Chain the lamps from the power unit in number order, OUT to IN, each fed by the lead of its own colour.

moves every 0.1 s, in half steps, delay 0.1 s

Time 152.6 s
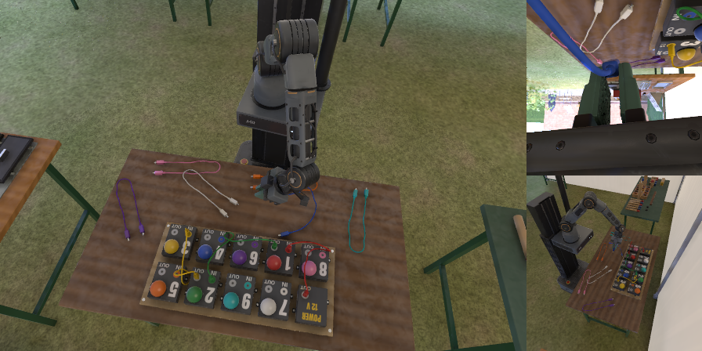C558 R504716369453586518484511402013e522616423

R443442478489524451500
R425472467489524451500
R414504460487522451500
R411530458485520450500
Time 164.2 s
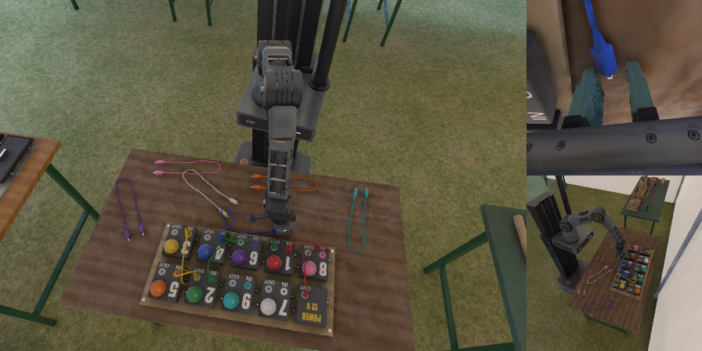C558 R527762358516599503479500598027e518642404

R512428502498504500500
R525420505502506500500
R539440508502502500500
R543472511502494500500
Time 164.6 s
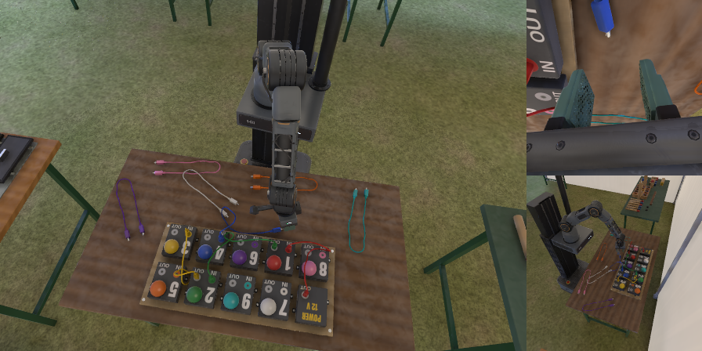C558 R532747359516599502481501598056e521631410

R529492508
hold
hold
hold
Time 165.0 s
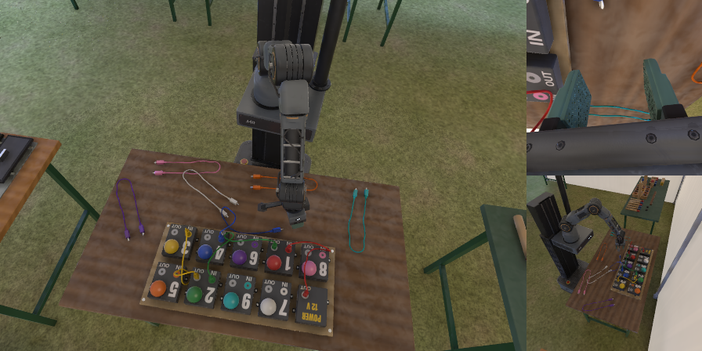C558 R535746360516599503479500598056e523630411

R481520494500500498471
R463538491501502496500
R453546489
R459544492501502496500
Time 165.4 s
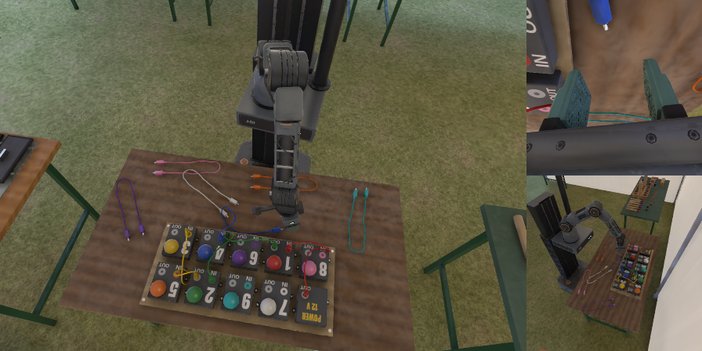C558 R529752358518598504480500598052e519635407

R478544496
R496544499500500500500
R504532501
R502520500
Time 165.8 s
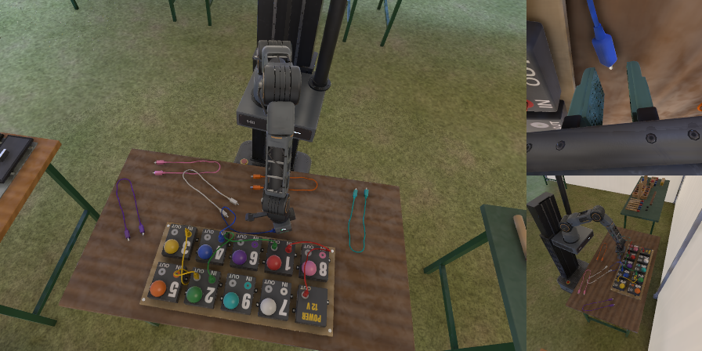C558 R527761358518598504480500598027e517642404

R500510500
hold
hold
hold
R500472500498500500529
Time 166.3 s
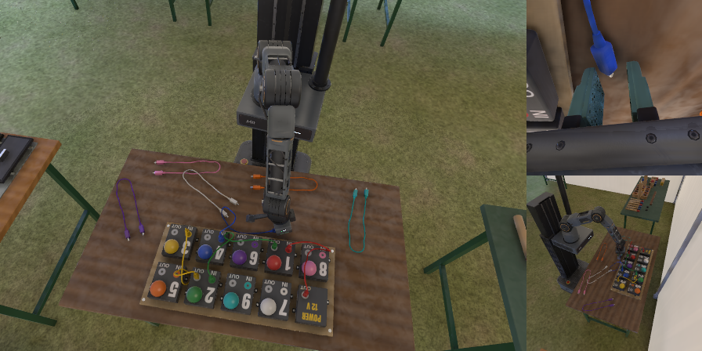C558 R527762358518598504480500598027e518643403

R500440500496500497500
R500404500499500485500
R500388500504500472500
R502402500506500460500
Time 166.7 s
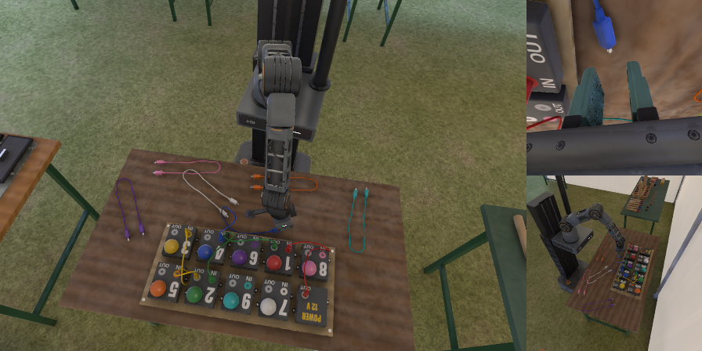C558 R527747358525597503480502598031e515631410

R506436501509498455500
R504490499511498465500
R502534498510500482500
R502536500507500493500
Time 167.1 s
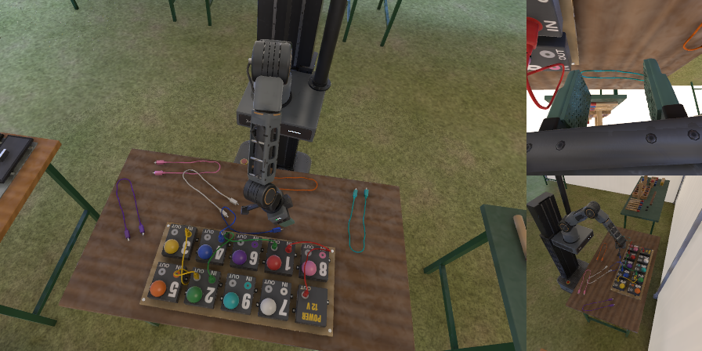C558 R527738358549587509480501598056e509633409

hold
hold
hold
R494532499498500510471
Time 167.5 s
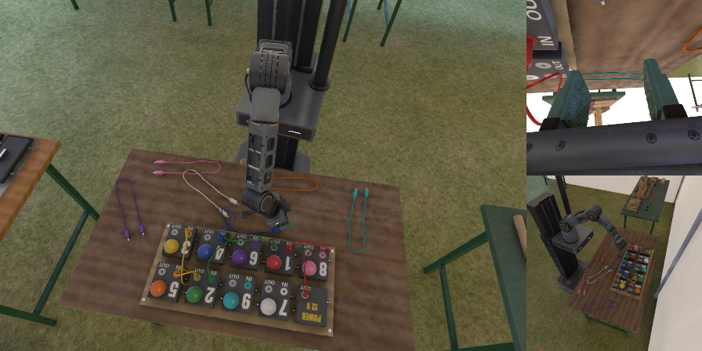C558 R528742358550586511480500598056e509635408

R490562500496498520500
R488576500495498524500
R488572500493498523500
R492560500495498515500
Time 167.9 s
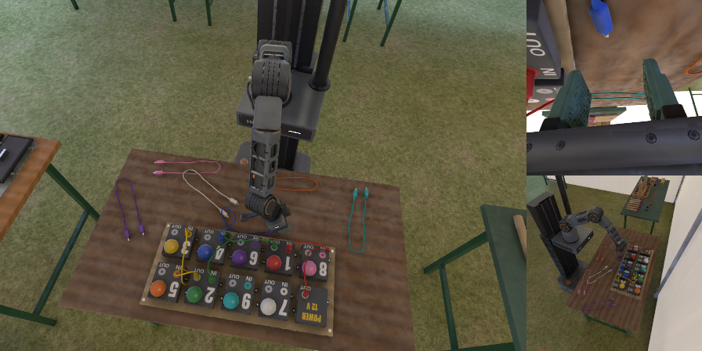C558 R526754358538592509479499598046e511641404

R496546499
R498532500500500502500
R500522502
hold
